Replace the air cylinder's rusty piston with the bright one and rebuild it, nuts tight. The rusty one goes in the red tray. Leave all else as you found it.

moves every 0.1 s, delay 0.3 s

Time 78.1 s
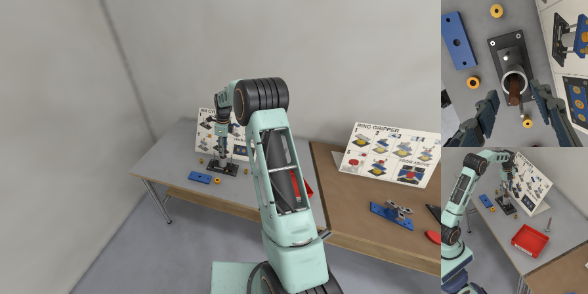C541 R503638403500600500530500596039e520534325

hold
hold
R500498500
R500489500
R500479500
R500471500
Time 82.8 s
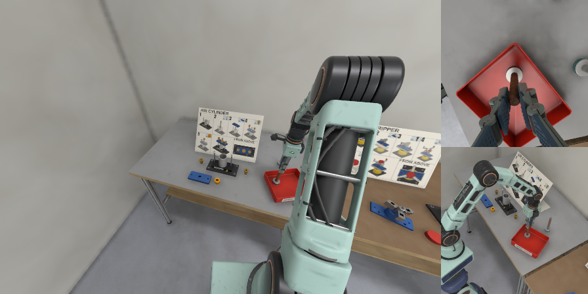C541 R578645376500600500530500595015e551522312

hold
hold
hold
hold
hold
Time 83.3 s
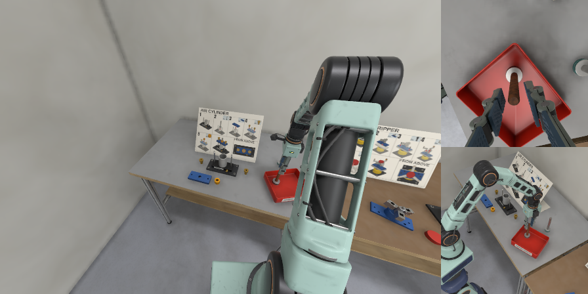C541 R578645376500600500530500595044e551522312

hold
R500490500
R500479500
R500472500
R502471503
R509477517
R516485533
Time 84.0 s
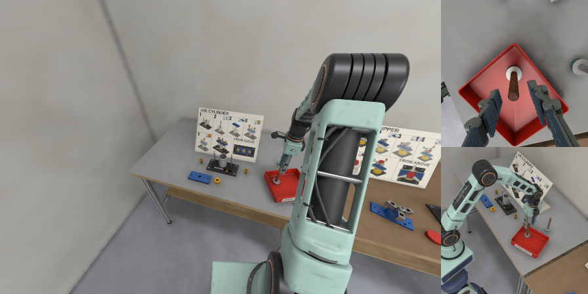C541 R578639376500600500530500595044e550519309

R521494542e516526528
R523499544e519532531
R523502544
R522504543
R518508537
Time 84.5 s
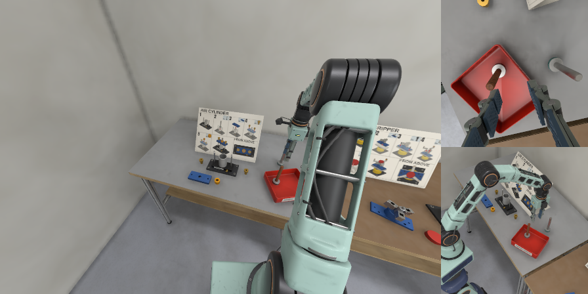C541 R586630390500600500530500596044e555529318

R514511529
R508511517
R503510506
hold
R500502500
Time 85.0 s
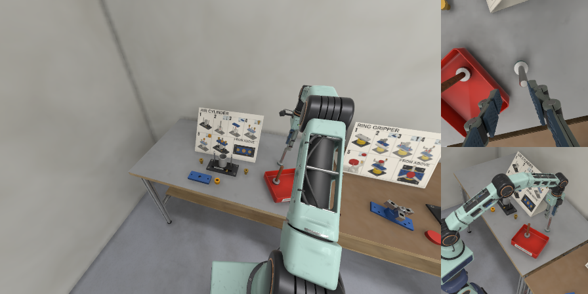C541 R596633410500600499530501596044e562549331

R500500500500500500500
hold
hold
R499504502
R499508504
